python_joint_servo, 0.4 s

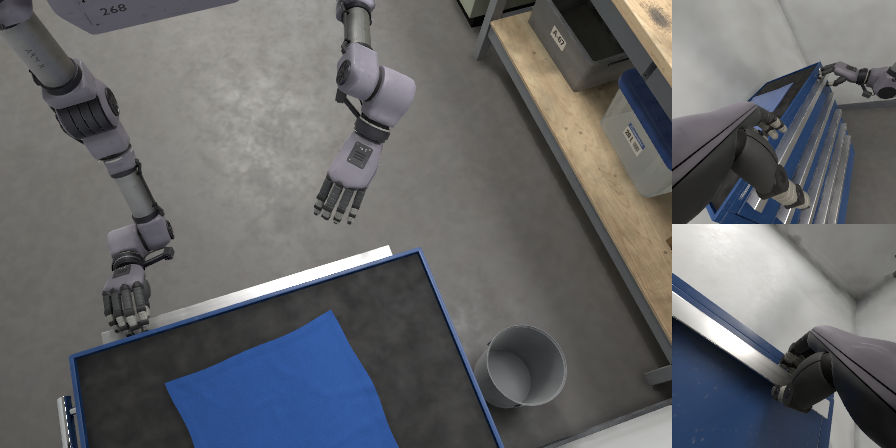R joints -6 -5 40 -3 81 -4, 394 -216 99, 98 1 -21, 21 1 98, 16, tips 15 32 124, 22 63 125, 5 64 125, -12 63 121, -31 60 109. L joints -35 23 137 49 -58 -32, 280 203 206, 8 -23 -97, -71 68 -21, 88, tips 15 5 125, 25 -98 126, 5 -98 125, -15 -99 122, -38 -96 106. Torso joints 654. Base. Camera 755 48 1188, -38 13 -91, 30 95 1
right.servo_j([-0.110, -0.086, 0.702, -0.057, 1.411, -0.065])
right.gripper.move(0.016)
right.move_thumb(0.015, 0.032, 0.124)
right.move_index(0.022, 0.063, 0.125)
right.move_middle(0.005, 0.064, 0.125)
right.move_ring(-0.012, 0.063, 0.121)
right.move_little(-0.031, 0.060, 0.109)
left.servo_j([-0.614, 0.403, 2.393, 0.847, -1.016, -0.555])
left.gripper.move(0.088)
left.move_thumb(0.015, 0.005, 0.125)
left.move_index(0.025, -0.098, 0.126)
left.move_middle(0.005, -0.098, 0.125)
left.move_ring(-0.015, -0.099, 0.122)
left.move_little(-0.038, -0.096, 0.106)
torso.move(0.654)
base.move(0.000, 0.000, 0.000)

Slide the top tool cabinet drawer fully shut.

right.servo_j([-0.103, -0.086, 0.711, -0.053, 1.382, -0.061])
right.move_thumb(0.015, 0.031, 0.124)
right.move_index(0.022, 0.064, 0.125)
right.move_middle(0.005, 0.065, 0.125)
right.move_ring(-0.012, 0.064, 0.121)
right.move_little(-0.031, 0.061, 0.109)
left.servo_j([-0.611, 0.402, 2.392, 0.848, -1.018, -0.554])
left.move_thumb(0.015, 0.004, 0.125)
left.move_middle(0.005, -0.099, 0.125)
left.move_ring(-0.016, -0.099, 0.122)
